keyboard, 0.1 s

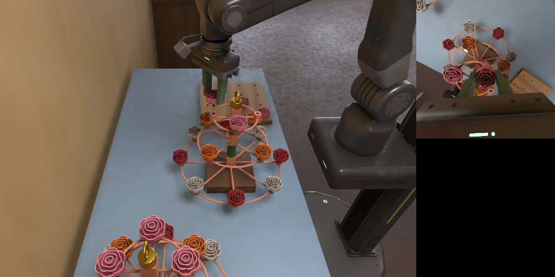R 24 420 614, 0 100 0, -65 0 76, 39. Base. Camera 727, 1 68 73, 100 -2 0

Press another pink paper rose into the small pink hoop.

> f7 x6
